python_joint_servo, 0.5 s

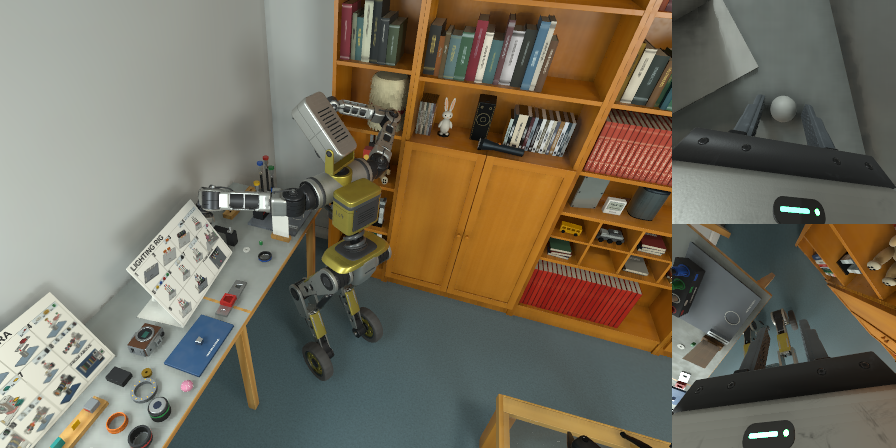R joints 123 57 -95 113 -64 104 65, 360 -230 311, 0 0 -100, -11 -99 0, 42. L joints 94 52 -124 76 -100 68 -65, 496 450 17, 3 34 -94, 100 -7 0, 52. Torso joints 322. Base. Camera -973 930 1227, 58 -53 -62, -65 -76 3
right.servo_j([2.146, 0.989, -1.650, 1.975, -1.111, 1.808, 1.136])
right.gripper.move(0.042)
left.servo_j([1.644, 0.911, -2.165, 1.323, -1.738, 1.186, -1.132])
left.gripper.move(0.052)
torso.move(0.322)
base.move(0.000, 0.000, 0.000)

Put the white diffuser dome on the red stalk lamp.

left.servo_j([1.650, 0.912, -2.167, 1.330, -1.745, 1.192, -1.133])
left.gripper.move(0.000)
